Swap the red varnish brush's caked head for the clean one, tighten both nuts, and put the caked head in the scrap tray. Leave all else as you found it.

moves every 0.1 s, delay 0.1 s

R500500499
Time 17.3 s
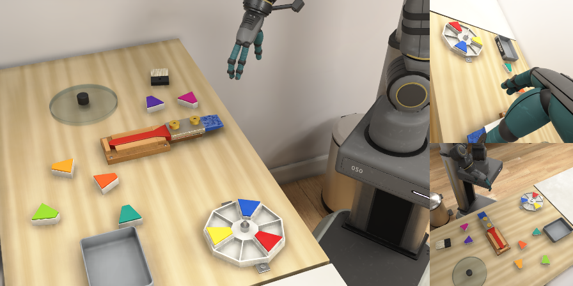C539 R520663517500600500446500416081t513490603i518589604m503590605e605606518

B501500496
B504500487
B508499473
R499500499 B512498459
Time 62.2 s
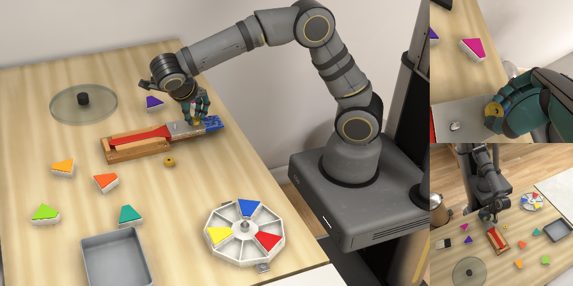C539 R489701518500600500554500584019t513525604i518556605m504556604e551635513

R499500500500477500500t500511497i499493498m500496499
R500500500500474500500
R500500500500473500500
R500500500500471500500
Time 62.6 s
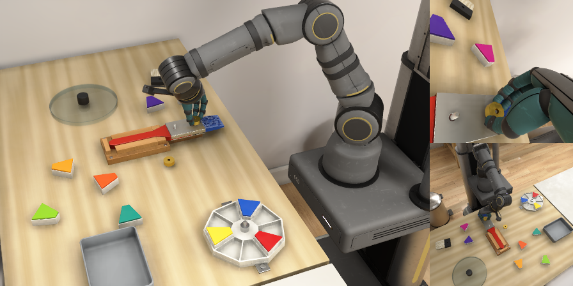C539 R489701518500600500533500594018t513525604i517555604m503556604e554632512

R500500500500466500500
R500499499500459500500t500512497i500492498m500496499
R500499499500448500500m500495499
R500500499500439499500t500513496i500491498
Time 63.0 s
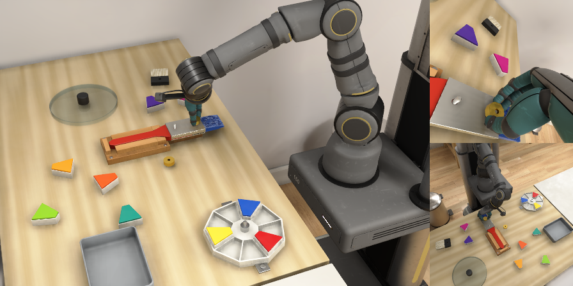C539 R489701518500600500497500600018t513525604i517555605m503556605e563629511

R501500499500435500500
R501500500500435500500t500514496m501494498
R501500500500440500500t500515495i500490497
R500500500500444500500t500516495i500489497m501493498
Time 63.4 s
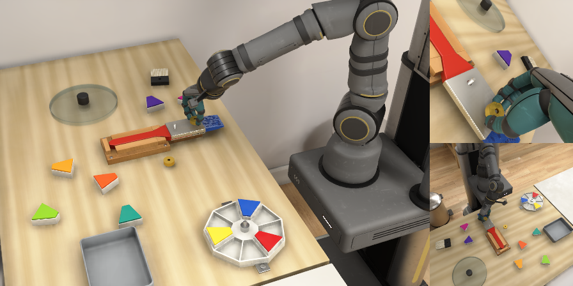C539 R489701518501600499435501576018t513525604i518555605m503556605e579625506

R500500500500449500500
R499500500500451501500i499489497
R499500501500453501500
R499500501500453501500
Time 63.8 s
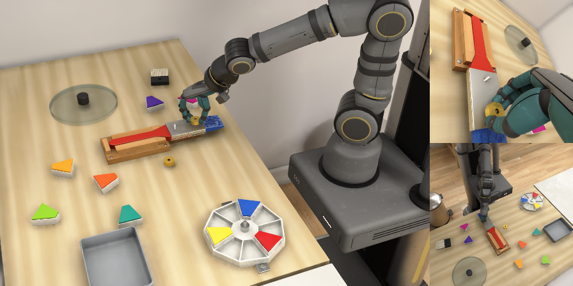C539 R490701517501600500405501531017t512525604i518555605m504556605e587625505

R500500501500453500500
R499500501500453500500
R499500501500451501500
R499500501500449501500
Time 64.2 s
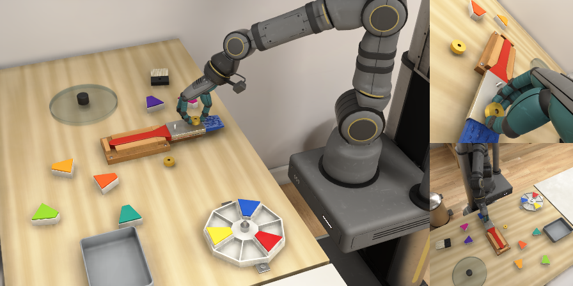C539 R490701518501600500402501483018t512525604i518554605m504556605e586625510

R499500500500444501500
R498500500500440501500
R498500500499434500500
R498500500499429500500
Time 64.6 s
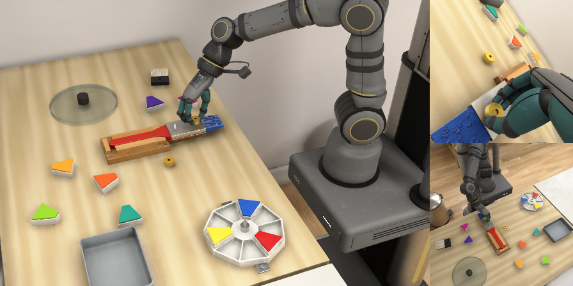C539 R490701518500600501427501431018t512525604i518554605m504555605e577625511

R499500501499426500500
R499500500499426500500
R499500500499433499500
R499500500500444499500t501513496i499493498m500496498
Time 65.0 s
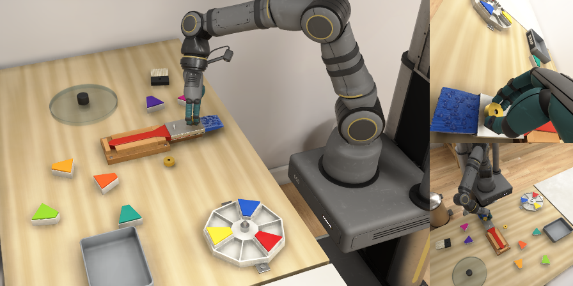C539 R490701518499600501485501401018t512524604i518554605m504555605e558631513

R500500500500461499500t500505499i500498500m500499500
R500500500500480499500t499500500i500501500m500501500
R500500499500504499500t499499500i500501500m500502500
R500501499500525499500t499498500i500502500m500502500
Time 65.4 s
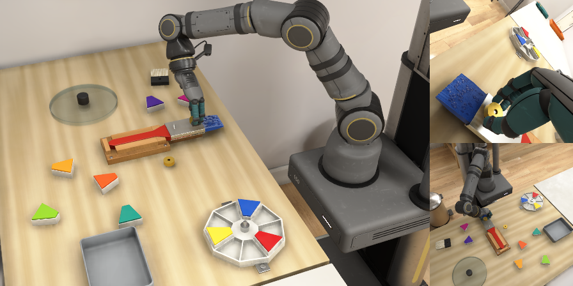C539 R489701518499600500534500406020t513523605i518555605m504556605e549636514

R501500499500546499500t499498500i500502500m500503500
R501500499500560500500t499494500i500506500m500506500
R501499500500569500500t500492500i500507500m500507500
R500499500500573500500t500494500
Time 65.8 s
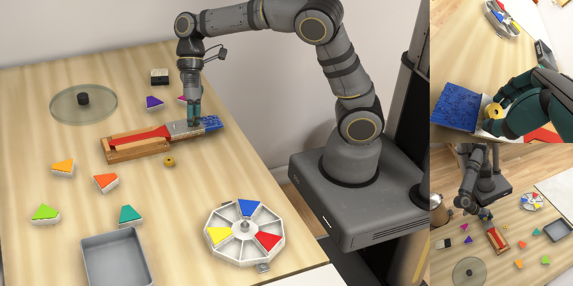C539 R489701518500600501489501401028t512519605i518559605m504560605e555632514

R500500500499572500500
R500500500499569500500
R500500500500563501500
R499499500500557501500
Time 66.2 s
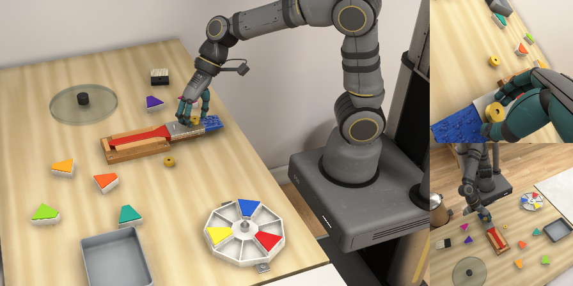C539 R490701518501600500424501435037t512514605i518564605m504564605e573626512

R499499500501553501500
R498499500500550501500
R498499500500549501500
R497498499500548501500
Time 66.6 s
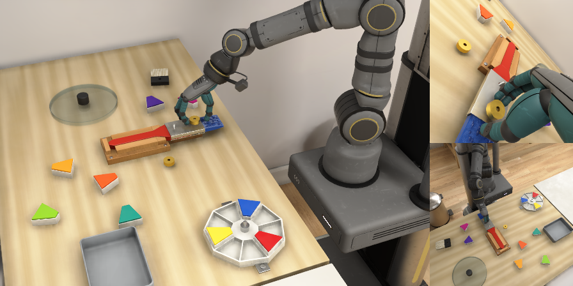C539 R490701518501600501401501487037t512514605i518564605m504564605e586625511

R498499499500547501500
R498499500500548501500
R498500500500549501500
R498499501501551501500
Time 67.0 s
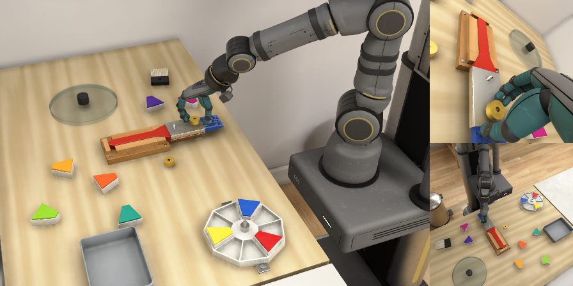C539 R490701518501600500407501535037t512514605i518564605m504564605e588625507

R497499501501555501500
R498498502501560501500
R498499501501566502500
R498499501501571501500
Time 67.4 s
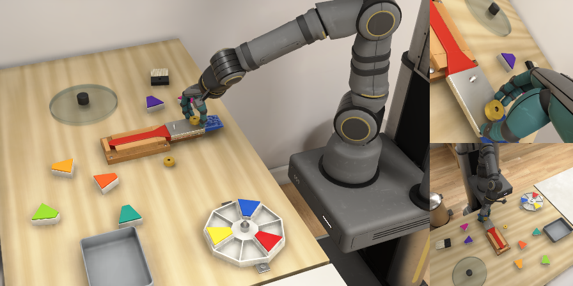C539 R490701518501600499441501581037t512514605i518564605m504564605e581625506

R498499501501574501500e434517520
R499500501501574500500t500504500i500497500m500497500
R500500501501567500500t500510500i500492500m500492500
R501500501501557499500t500512500i500488500m500488500
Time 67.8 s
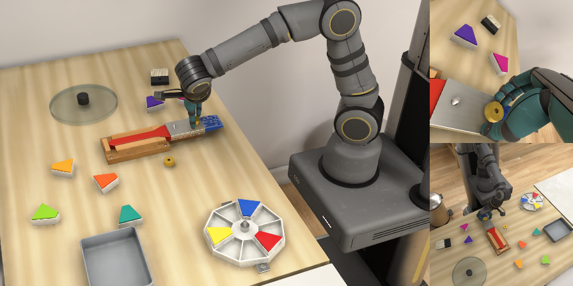C539 R489701518499600499514501599034t513516605i518562605m504563605e562629511

R501500500501538499500t500504499i499498500m500499500
R500500500501521499500t501509497i499495498m500498499
R500500500t502515495i499492497m500497498
Ri500490497
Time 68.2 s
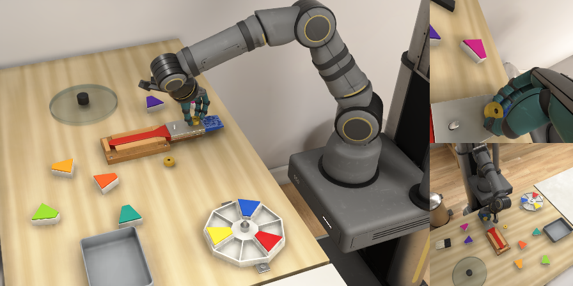C539 R489701518500600500553500585020t512524604i518556605m504557605e551634513

Rt501510497i500493498m500497499
Ri500493498m500497499
Rt501511497
Ri499492498m500496499
Rt501512497
Ri499491498
Rt502513497m500495499
Rt502514496i499490497
R500499500
Rt502515496m500494498
Rt502515495i500489497
